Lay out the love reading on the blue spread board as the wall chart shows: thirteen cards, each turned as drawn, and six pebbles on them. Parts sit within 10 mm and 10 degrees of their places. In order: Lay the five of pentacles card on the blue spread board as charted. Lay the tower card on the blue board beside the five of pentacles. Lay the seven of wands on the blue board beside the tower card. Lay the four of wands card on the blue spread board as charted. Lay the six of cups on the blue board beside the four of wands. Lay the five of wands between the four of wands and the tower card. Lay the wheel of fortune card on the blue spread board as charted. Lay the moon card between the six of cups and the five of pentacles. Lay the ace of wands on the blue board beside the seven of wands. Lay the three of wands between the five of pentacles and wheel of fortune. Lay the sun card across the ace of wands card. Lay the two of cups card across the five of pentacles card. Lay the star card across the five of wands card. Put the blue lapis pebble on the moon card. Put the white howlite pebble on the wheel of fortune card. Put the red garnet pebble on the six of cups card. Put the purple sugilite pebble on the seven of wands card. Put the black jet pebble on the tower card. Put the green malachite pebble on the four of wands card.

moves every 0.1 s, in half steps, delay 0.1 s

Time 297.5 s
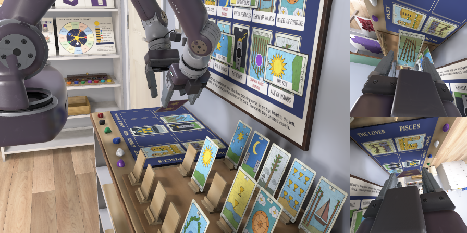C519 R503575488477582553408500460070e478475438 L498575501521584450592501540078e445472518

hold
R498498499
hold
hold
hold
R501498498
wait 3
L502512490
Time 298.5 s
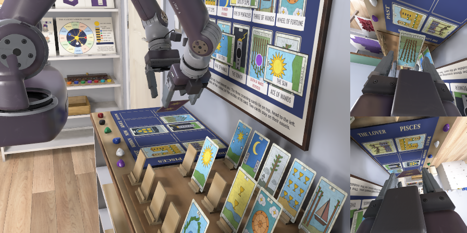C519 R504575488477581553408500460070e478476438 L499575501521584450592501540078e445472518

L506526483499500497500
L507532479
L508530482
L504518486500500500500
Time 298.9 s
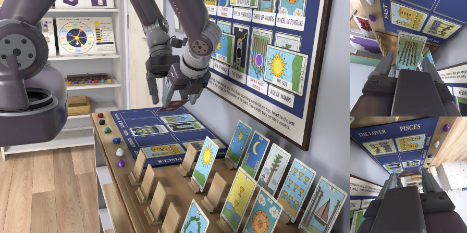C519 R504575488477582553408500460070e478475438 L500580498522583450592500540078e448475517

L501506494
hold
hold
L498498499500500500490
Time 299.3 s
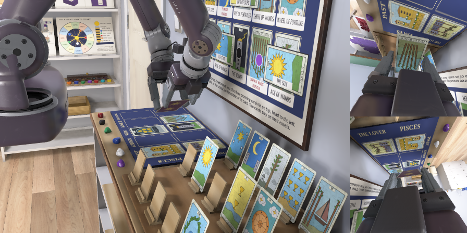C519 R504575488477582553408500460070e478475438 L501583497522583449592500540078e450477516

R498500499
hold
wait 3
L498498499498500499500
hold
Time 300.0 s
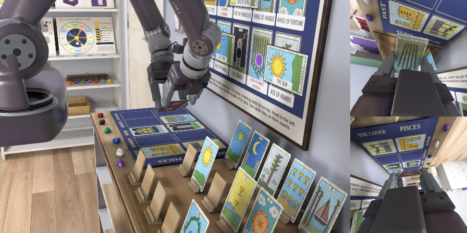C519 R504575488477581553408500460070e478476438 L501583497522584449592500540069e450477516

hold
R498498499502500501517
hold
hold
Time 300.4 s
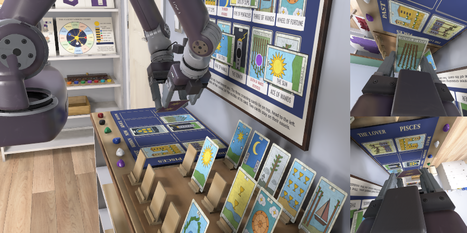C519 R504575488476581553408500460085e478476438 L501583497522583449592500540069e450477517

R499494497 L497494501
R506476483500500496500 L493482510503500499500
R515458463500498491500 L490472522506502496500
R529464427501490478500 L501482536516516490500
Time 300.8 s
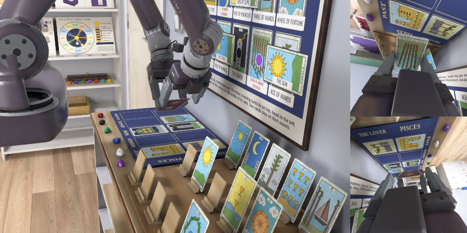C519 R505574487477581554408501460087e477474436 L500581498522583449592500540069e449476517

R540484397501480465489 L518504548525532483500
R550500382496470456500 L528524546531546481500
R550508380489462453500 L529532537532552482500
R547510378482454452500 L526532534532554484500
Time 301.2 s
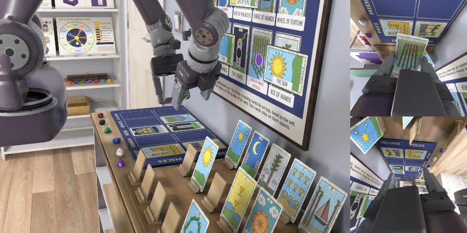C519 R514569464492586550420525445076e474469423 L504583508521589460598483512069e451477518

R545508378477448454500 L521530532533556486500
R546506376471444458500 L519530531531558490500
R547508374468440464500 L520530529530558492500
R547510374468438470500 L522530530529560494500
